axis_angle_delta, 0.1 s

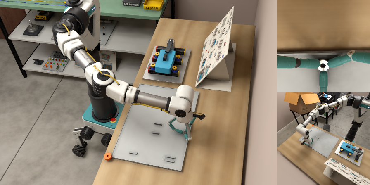R 703 -322 -8, 0 0 -100, -40 -92 0, 16, tips 0 -14 167, 12 8 167, -13 7 167. Base. Camera 1021 -1274 1375, -34 60 -72, 91 40 -9

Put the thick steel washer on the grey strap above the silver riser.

position: 0.0 0.1 4.2; rotation: 0.47 -0.88 0.00 0.1; gripper: 0.1; thumb: 0.0 1.0 -0.6; index: -1.2 -0.7 -0.7; middle: 1.2 -0.6 -0.7
base: 0.0 0.0 0.0
